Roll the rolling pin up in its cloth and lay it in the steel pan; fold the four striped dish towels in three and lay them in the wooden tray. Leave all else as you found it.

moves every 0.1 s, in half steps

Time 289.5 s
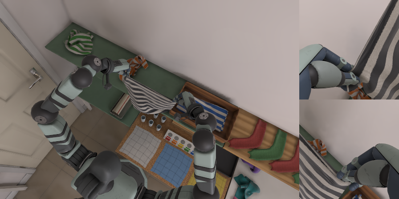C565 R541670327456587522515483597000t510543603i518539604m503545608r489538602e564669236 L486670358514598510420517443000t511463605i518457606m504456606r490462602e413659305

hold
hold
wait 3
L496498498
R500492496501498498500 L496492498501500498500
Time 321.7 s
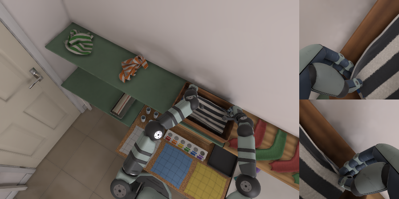C565 R636736340494599512540491591004t510534603i518548605m503553606r489553603e617692243 L582737371498599511452509413009t512470604i517449605m503447605r489447602e520691297

Rt502487500i500510499m501505499r501505499 Lt500507500i500494500m500496500
Rt500496500i500502500m500501500 Li500499500
Rt499502501i500498501m500499501r500502500 Li500501500m500501500r500499500
Ri500497501 Lt500499500
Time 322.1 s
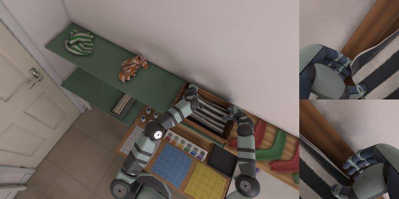C565 R636736341494599512540491591030t513517604i518561605m504560605r490559602e617692243 L582737371498599511452509413028t512481604i518440605m503440605r489441602e520691297

Rm500499500 Li500501500
hold
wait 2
R498498495 L497498494
hold
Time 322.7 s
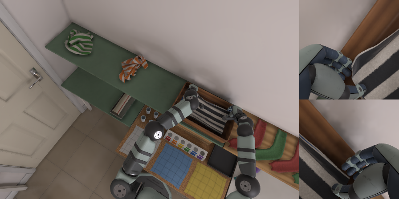C565 R636736341494599512539491591026t513520605i518559606m504559605r490559602e617692243 L582737371498599511452509413026t512480604i518441605m503441605r489441602e520691297

hold
hold
R499482497496498498500 L491486509496502500500
R498466499493496496500 L487470520492504498500
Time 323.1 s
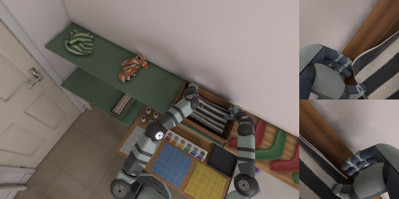C565 R636734340495599511539492592026t513520605i518559606m504559605r490559602e615691244 L582735372498600509451507413026t512480604i518441605m503441605r489441602e521692297

R496456498493492496500e442514539 L487456516492506494500
R494456494496490495500e450516534 L488450505493510492500
R491452488497488494500e465506520 L488450493496514495500e512506495
R489452483497486494500e478496507 L487452482498518499500e499492497
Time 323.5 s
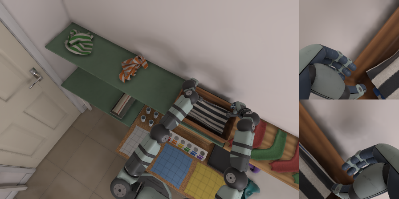C565 R635724341498600506531495595026t513520605i518559606m504559605r490559602e606692249 L580725374502600505444505417026t512480604i518441605m503441605r489441602e527694295

R490452476498486495500e488490501 L488452475498520499500e488482498
R490454476498486495500 L489452474499522497500e483478498
R490456476498486495500 L487456473500522500500
R489458478500486496500 L487458473500520500500
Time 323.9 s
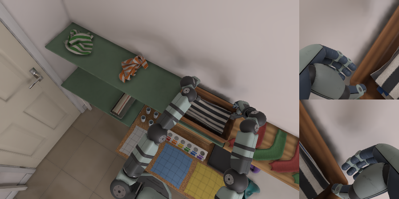C565 R634714337501600505521495598026t513520605i518559606m504559605r490559602e604688248 L578715369503600504432505427026t512480604i518441605m503441605r489441602e523689294

R486460475501486498500 L485460469500518500500
R485460469500486500500 L485460465500518500500
R483460464500486500500 L483460464500518500500
R482462465500486500500 L484460462500516500500
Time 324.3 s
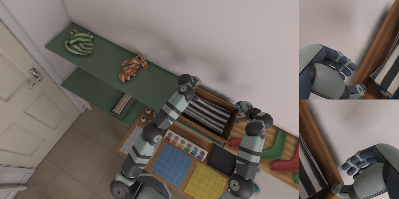C565 R631706332501600505511495599026t513520605i518559606m504559605r490559602e605682243 L576706363504600503423505437026t512480604i518441605m503441605r489441602e518682292

R484464466500488500500 L483462464500516500500
R483462468500486500500 L482462465500516500500
R483462468500486500500 L482464465498516499500
R484466471500488500500 L486466467498516499500
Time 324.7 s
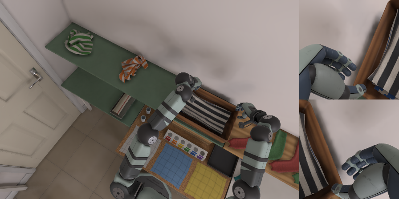C565 R628698326501600505501495600026t513520605i518559606m504559605r490559602e605676238 L573698357504600503416505446026t512480604i518441605m503441605r489441602e512676290

R488478480500492500500 L492478477
L494490490
hold
hold
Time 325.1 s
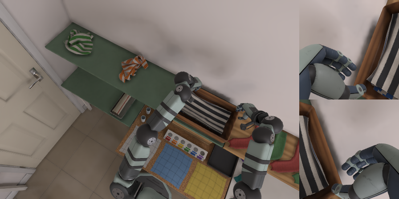C565 R627696325500600505498495600026t513520605i518559606m504559605r490559602e605675236 L572696355504600502414505449026t512480604i518441605m503441605r489441602e511675289

L499502497
hold
R497498494 B500503500
B499510500
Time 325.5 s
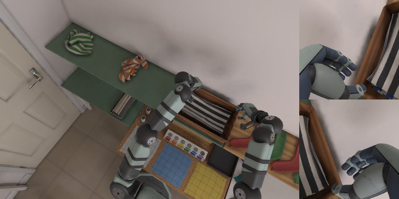C565 R627696325500600505498495600026t513520605i518559606m504559605r490559602e605675236 L572696355504600502414505449026t512480604i518441605m503441605r489441602e511675289

B497522500
L488502501501500498500 B496534500
B495543501
B494551501
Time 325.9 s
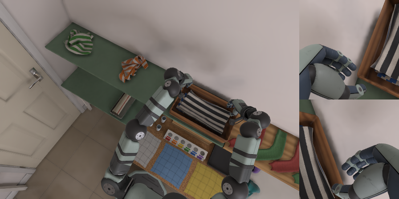C565 R616696329500600505498495600026t513520605i518559606m504559605r490559602e592675242 L561696360504600503414505449026t512480604i518441605m503441605r489441602e498674294

B493556501
L501500494 B493560501
B493560501
B494558501
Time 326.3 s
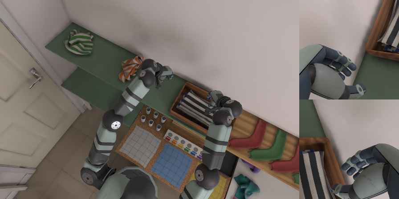C565 R591696340500600505498495600026t513520605i518559606m504559605r490559602e570675251 L536696370505600503415506448026t512480604i518441605m503441605r489441602e475675304

B494554501
B495547501
B495539501
B497529500
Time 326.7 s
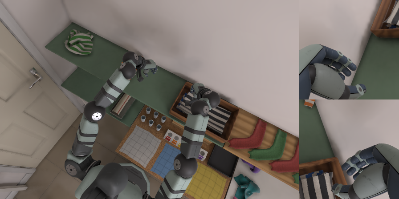C565 R569696349501600505498495600026t513520605i518559606m504559605r490559602e551675260 L514696380505600503415506448026t512480604i518441605m503441605r489441602e456675312

B498517500
B499508500
B500509500
B500521499
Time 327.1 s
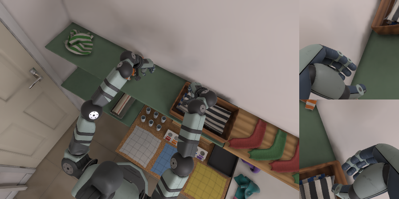C565 R568696350500600505498495600026t513520605i518559606m504559605r490559602e546675262 L513696380504600503415505448026t512480604i518441605m503441605r489441602e451675314

B500536499
B499546499
B499552499
B499554499
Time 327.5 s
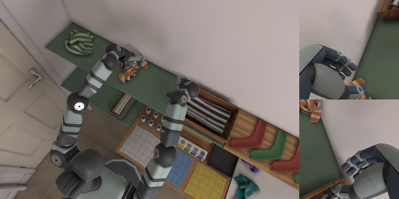C565 R551696359500600505498495600026t513520605i518559606m504559605r490559602e529675270 L496696389505600503415506448026t512480604i518441605m503441605r489441602e435675323

B499550499
B499542499
B499530499
B500516499
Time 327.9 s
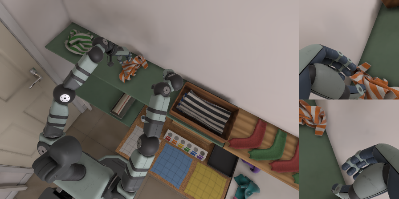C565 R534696368501600505498495600026t513520605i518559606m504559605r490559602e514675278 L480696398505600503414506449026t512480604i518441605m503441605r489441602e420675331

hold
hold
hold
hold
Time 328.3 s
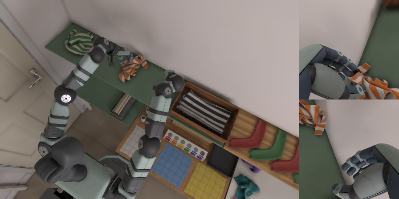C565 R536696367500600505499495600026t513520605i518559606m504559605r490559602e513675279 L481696397504600503414505449026t512480604i518441605m503441605r489441602e419675332

hold
hold
hold
hold
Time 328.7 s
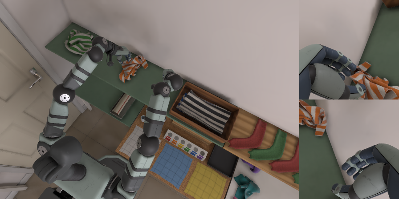C565 R534696368500600505498495600026t513520605i518559606m504559605r490559602e513675279 L480696398505600503414506449026t512480604i518441605m503441605r489441602e419675332

hold
R479514500506490497500t500502500i500497500m500499500r500498500 L486504497496498495500t500502500i500498500m500498500r500498500
R455524508514478491500t500505500i500496500m500495500r500496500 L465510502491496491500
R440524511518472487500t500508499i500495499m500498500r500496500 L455510503491496488500t500502500
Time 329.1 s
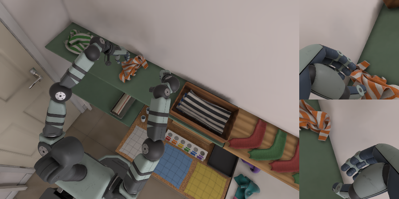C565 R530699369503599511488489599021t513523605i518556606m504556605r490557602e517674275 L476697399509600499416507447029t512481604i518440605m503440605r489439602e414674333

R437522512518472487500t500501500i500498500r500499500 L455510503491496488500
R440526511517472489500t500500499i500499500m499500500r500499500 L457510504491496488500
R444528511517472489500t500499500m500498500 L460510503491496488500
R446528512519472490500m500498500 L461512504491496488500
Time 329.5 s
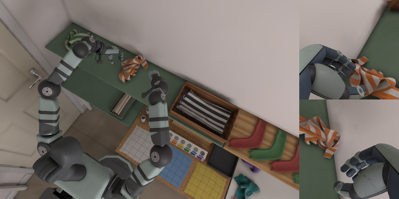C565 R517705372509596525467479592018t513524604i518554605m503555605r490555602e526675269 L468699400518598492418511444030t512482604i518439605m503439605r489439602e401675338

R446526512518472492500 L461510504491496488500
R444526511516472491500 L461510504490494490500
R444528511517472489500 L461510502490494490500
R449526511519472490500 L461512502491496488500
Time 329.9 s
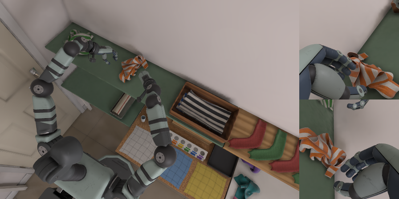C565 R505710376509592539447471580017t513524604i518554605m503555605r490555602e530678269 L460702401526596486421513440030t512482604i518439605m503439605r489439602e391678340

R452528513518474492500 L460510503491496488500
R457528516521474495500 L461510504491496488500
R463532519521472500500 L461512504491496488500
R469530520522474501500 L461512504491496488500
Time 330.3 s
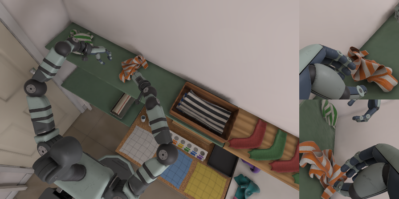C565 R497716380503586552433463565017t513524604i518554605m503555605r490555602e534684272 L453704403534592481424515437030t512482604i518439605m503439605r489439602e381683342

R472532519522474501500 L462510502490496490500
R470532518522474501500 L462510502490496490500
R469532520522472501500e510558533 L462510502491496488500
R469530520522472501500 L462510502491496488500
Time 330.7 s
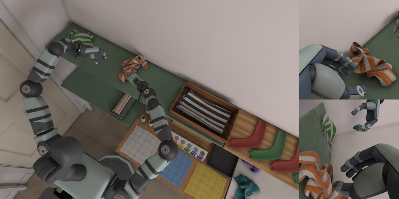C565 R489723386490575566422453541017t513524604i518554605m503555605r490555602e536693277 L444706404543587475427517433030t512482604i518439605m503439605r489439602e373687343

R469532520521474502500 L462510502491494488500
R469530520521474502500 L462510502491494488500
R470530518521476500500 L465510502490496490500
R481518510513484500500 L478506499
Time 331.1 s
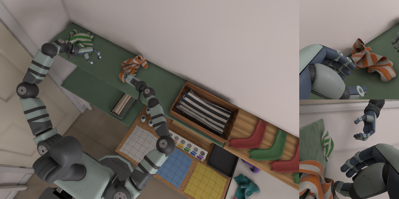C565 R482729391477565573417448519017t513524604i518554605m503555605r490555602e535704284 L436709406551581470431517430030t512482604i518439605m503439605r489439602e366692343

hold
R503498495
hold
L503496495501500498500
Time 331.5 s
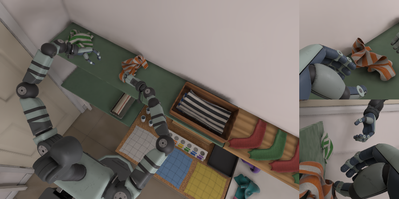C565 R482729391475564573417448518017t513524604i518554605m503555605r490555602e535705285 L436709405550581470431517430030t512482604i518439605m503439605r489439602e366692343

hold
L499500497
R500498500
hold
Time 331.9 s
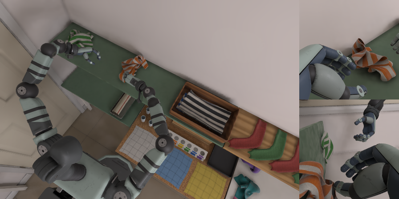C565 R482729392476564573417448518017t513524604i518554605m503555605r490555602e534705285 L436709406551581470431518430030t512482604i518439605m503439605r489439602e365693343

hold
hold
R499504502
R495510509
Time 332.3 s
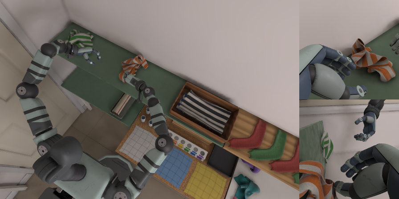C565 R482730392476564573417448518017t513524604i518554605m503555605r490555602e534706285 L436709405551581470431518430030t512482604i518439605m503439605r489439602e365693343

R493512512
R496512512
R494512511
R494512511
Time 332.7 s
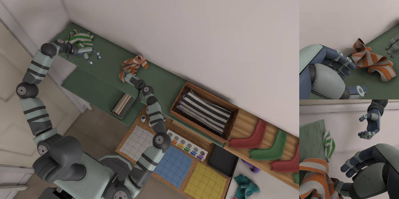C565 R480733396475564573417448518017t513524604i518554605m503555605r490555602e531708288 L436709406551581470431518430030t512482604i518439605m503439605r489439602e365693343

R494510511
R496510512
R496512512
R494512511
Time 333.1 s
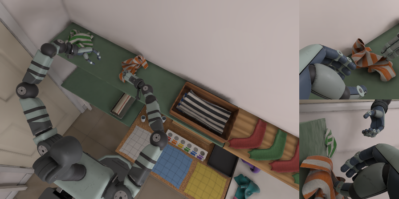C565 R479735399475564573417448518017t513524604i518554605m503555605r490555602e528711291 L436709405551581470431518430030t512482604i518439605m503439605r489439602e365693343

R497512510
R497510510
R498506504
hold
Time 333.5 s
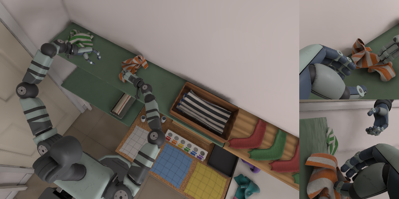C565 R478738401475564573417448518017t513524604i518554605m503555605r490555602e525713294 L436709406551581470431518430030t512482604i518439605m503439605r489439602e365693343

hold
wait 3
R503498495
hold
hold
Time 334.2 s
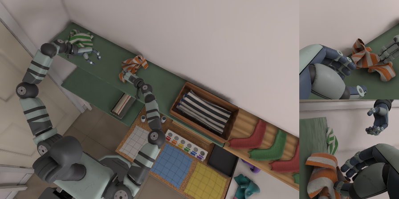C565 R478738401476564573417448518017t513524604i518554605m503555605r490555602e526713293 L436709406551581470431518430030t512482604i518439605m503439605r489439602e365693343

hold
R495496497t500502500i500496500m500497500r500497500
R492496498t500504500i500495500m500495500r500495500
R492498498i500494500r500495500
